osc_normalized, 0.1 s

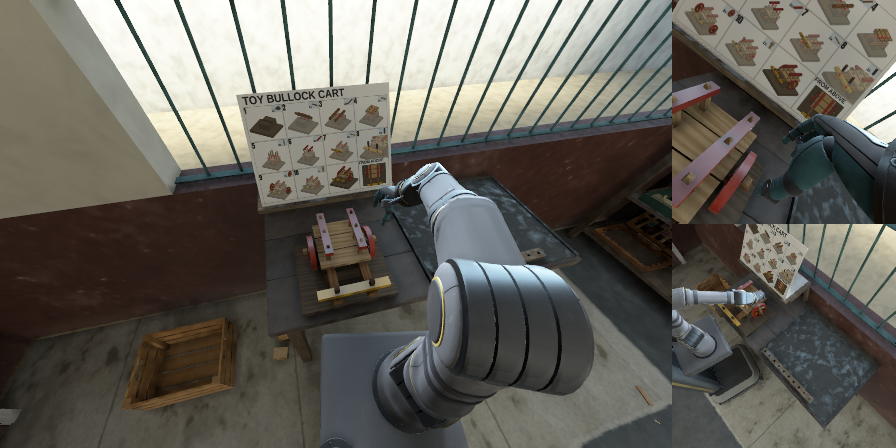R 455 18 981, -4 18 -98, 99 17 -1, 41, tips 12 3 104, 13 75 105, 5 36 62. Base. Camera 17 157 1448, 65 -2 -76, -3 -100 0

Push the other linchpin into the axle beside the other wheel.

done
